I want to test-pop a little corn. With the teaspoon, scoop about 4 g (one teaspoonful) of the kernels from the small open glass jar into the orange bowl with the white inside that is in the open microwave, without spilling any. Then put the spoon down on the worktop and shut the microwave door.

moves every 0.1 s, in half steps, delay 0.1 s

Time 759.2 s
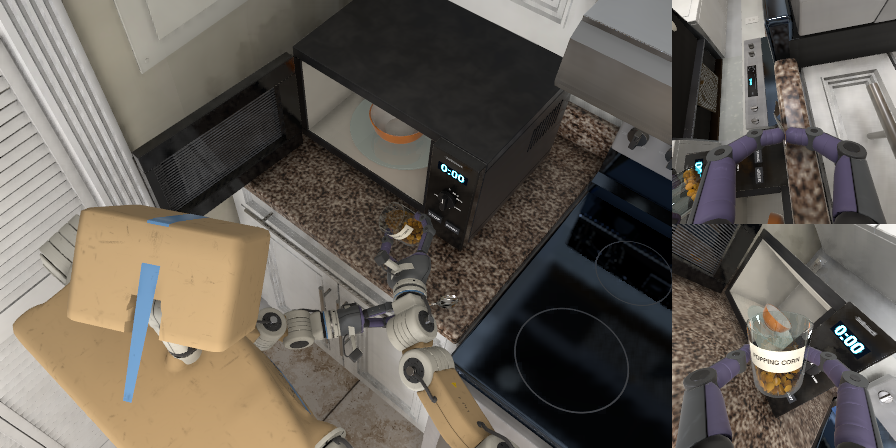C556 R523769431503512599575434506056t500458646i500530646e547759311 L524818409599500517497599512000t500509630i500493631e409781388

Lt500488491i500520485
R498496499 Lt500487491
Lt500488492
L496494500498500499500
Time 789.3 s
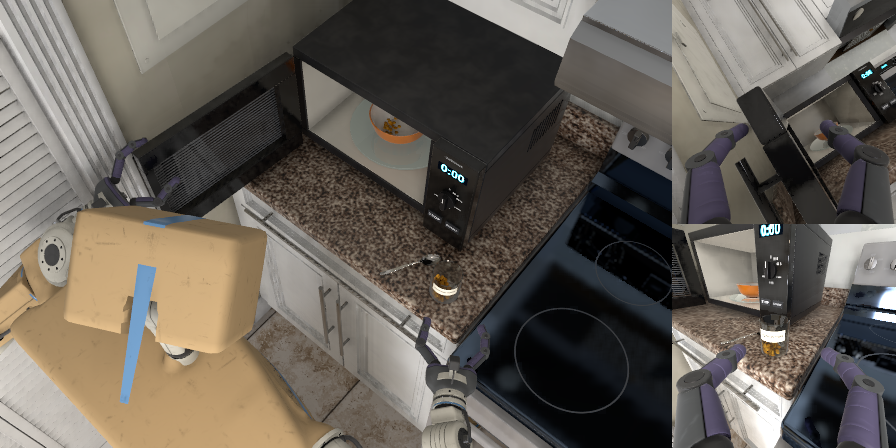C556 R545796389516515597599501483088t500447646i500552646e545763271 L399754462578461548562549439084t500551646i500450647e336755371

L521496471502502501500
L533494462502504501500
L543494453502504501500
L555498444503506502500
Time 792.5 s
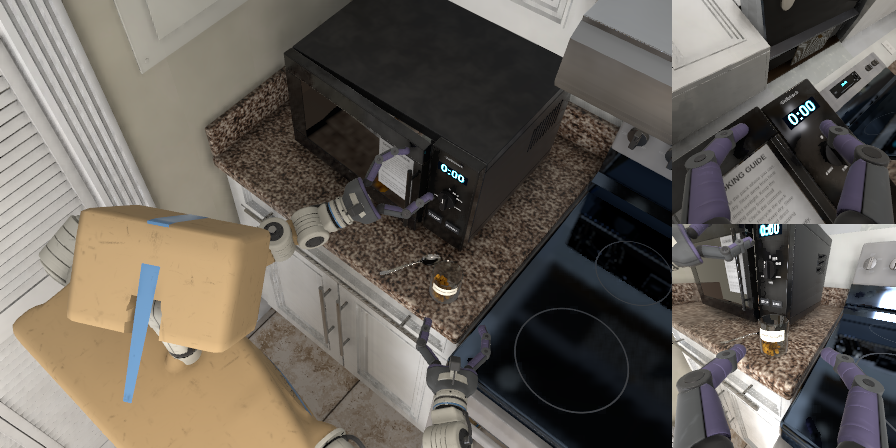C556 R545796389516515597599501483088t500447646i500552646e544763271 L528755453589463527545558432084t500551646i500450647e417775404

L506496510
L495498497
L484500484
L468502468
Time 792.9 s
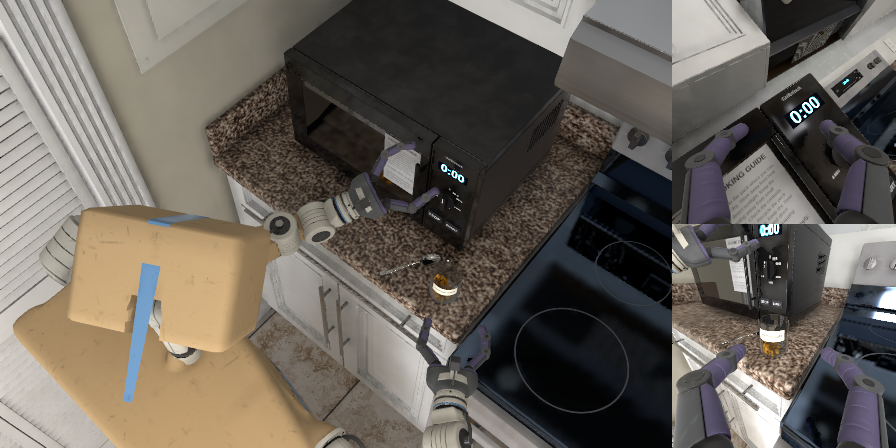C556 R545796389516515597599501483088t500447646i500552646e544763271 L529755455589464527544558432084t500551646i500450647e418775405

L456502456
L451504449
L449504443
L450504446
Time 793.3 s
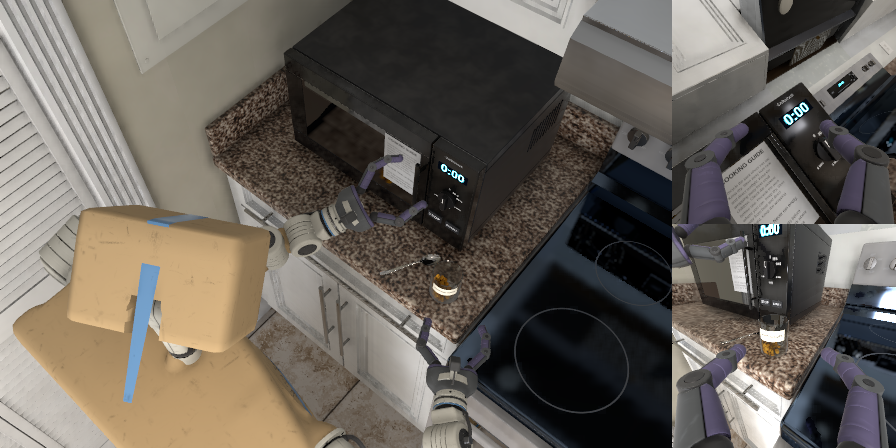C556 R545796389516515598599501483088t500447646i500552646e544763271 L521756445589465528544558432084t500551646i500450647e407780395

L454504451
L464502461
L475500474
L486498488
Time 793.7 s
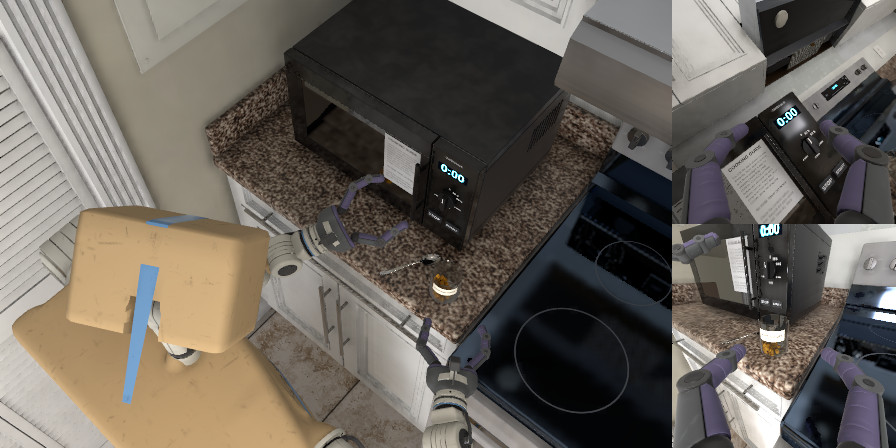C556 R545796389516515598599501483088t500447646i500552646e544763271 L512757436589465528544558432084t500551646i500450647e400782387

hold
hold
hold
hold
hold
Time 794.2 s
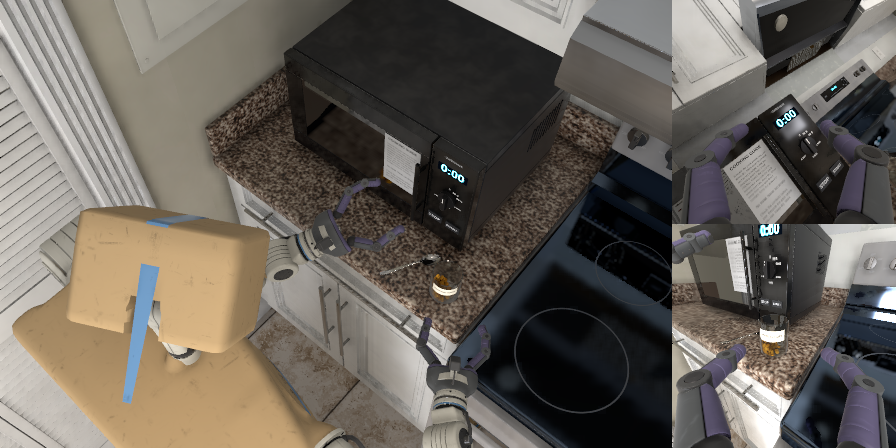C556 R545796389516515598599501483088t500447646i500552646e544763271 L512757435589464527544558432084t500551646i500450647e399783387

L496498500
L495498501
hold
hold
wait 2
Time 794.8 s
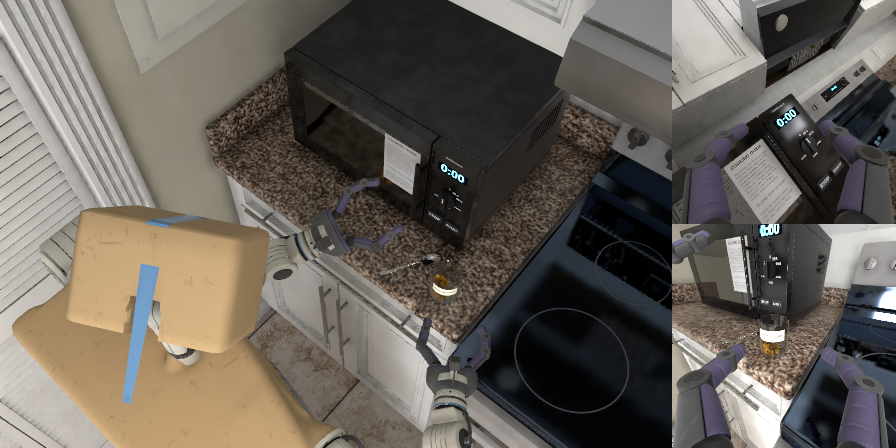C556 R545796389516515597599501483088t500447646i500552646e544763271 L511757435589464527544558432084t500551646i500450647e399783387

hold
hold
hold
hold
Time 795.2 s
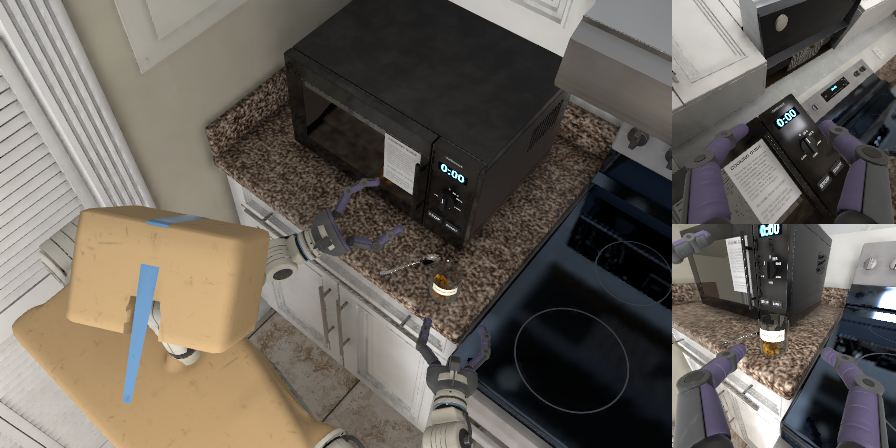C556 R545796389516515597599501483088t500447646i500552646e544763271 L511757435589464527544558432084t500551646i500450647e399783387

hold
hold
hold
hold
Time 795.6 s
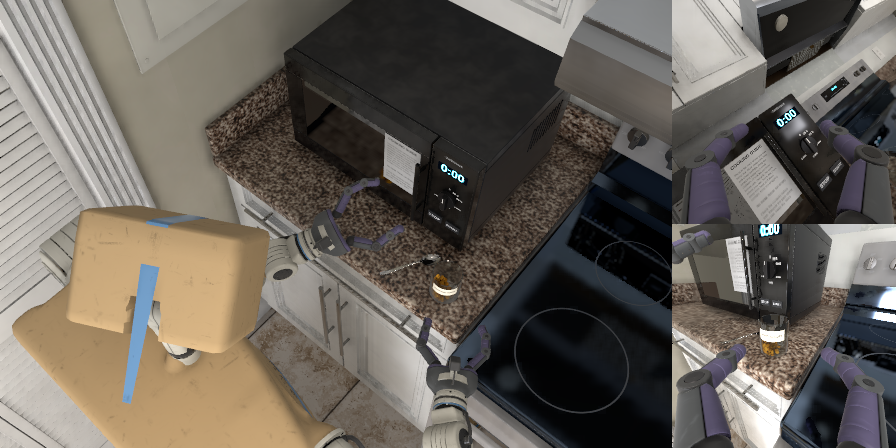C556 R545796389516515597599501483088t500447646i500552646e544763271 L511757435589464527544558432084t500551646i500450647e399783387

done
